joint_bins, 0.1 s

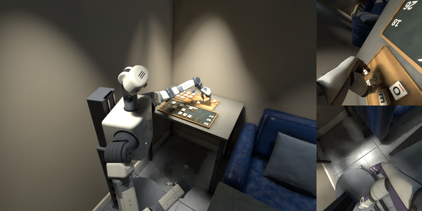R joints 15 29 -52 109 51 -84 54, 286 -30 622, -74 26 -62, 68 25 -70, 96, tips 15 -12 123, 21 106 124, 4 106 125, -13 107 122, -28 104 102. L joints 20 65 20 44 75 -66 -79, 455 804 814, 14 33 -93, -95 31 -3, 27, tips 15 -18 124, 15 -75 125, 6 -44 74, -10 -40 66, -21 -39 59. Torso joints 593. Base. Camera 371 -682 1672, -21 81 -54, 97 24 -2

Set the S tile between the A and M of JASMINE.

128 128 128 128 128 128 128 255 128 128 128 128 128 128 128 128 128 128 128 128 128 128 128 125 126 130 130 127 132 128 72 128 128 128 128 128 128 128 128 128 128 128 128 128 128 128 128 128 128 128
